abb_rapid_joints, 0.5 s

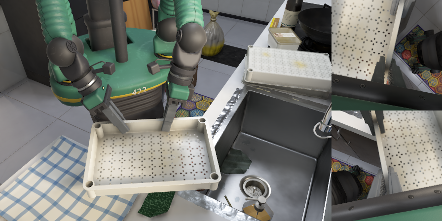R joints -20 -3 -27 134 42 39 71, 423 -130 325, 33 41 -85, 91 -37 18, 10. L joints -16 18 4 102 18 52 76, 467 -19 324, 6 -30 -95, -91 37 -17, 10. Torso joints 490. Base. Camera 1021 -285 901, -69 33 -65, 43 90 0
T_ROB_R: MoveAbsJ [-20.2,-3.3,-27.3,133.8,42.1,39.1,71.0], vmax, fine, tool0;
T_ROB_R: g_MoveTo 10.5;
T_ROB_L: MoveAbsJ [-15.5,17.6,4.5,102.3,17.6,52.0,76.4], vmax, fine, tool0;
T_ROB_L: g_MoveTo 10.5;
Set_torso [490.5];
Set_base [0.0,0.0,0.0];

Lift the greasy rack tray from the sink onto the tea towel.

T_ROB_R: MoveAbsJ [-20.3,-3.2,-27.2,133.7,42.2,39.0,70.9], vmax, fine, tool0;
T_ROB_R: g_MoveTo 0.1;
T_ROB_L: MoveAbsJ [-15.3,17.6,4.5,102.5,17.9,51.8,76.0], vmax, fine, tool0;
T_ROB_L: g_MoveTo 0.0;
Set_base [-25.0,6.2,-12.7];
